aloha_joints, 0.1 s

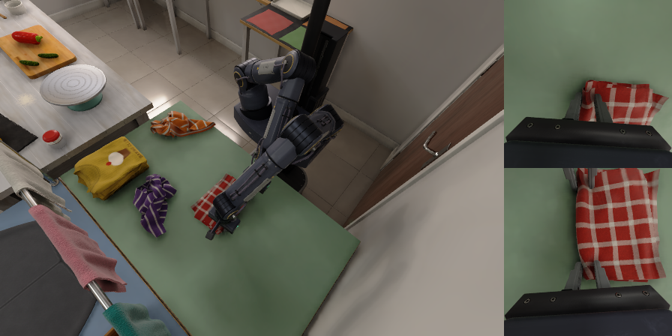R joints -77 72 -40 98 22 23 30, 419 126 817, 38 -1 -93, 10 -99 5, 22. L joints -9 57 -8 75 -13 47 19, 587 141 815, 5 -7 -100, 10 -99 7, 24. Torso joints 497. Base. Camera 773 366 1747, -43 -29 -86, -65 75 7
[-0.162, 0.998, -0.143, 1.311, -0.229, 0.818, 0.338, 0.22, -1.346, 1.259, -0.699, 1.703, 0.375, 0.410, 0.516, 0.20, 0.497, 0.000, 0.000, 0.000]

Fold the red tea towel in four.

[-0.161, 0.999, -0.143, 1.315, -0.229, 0.814, 0.338, 0.15, -1.343, 1.261, -0.697, 1.703, 0.376, 0.408, 0.516, 0.15, 0.496, 0.000, 0.000, 0.000]
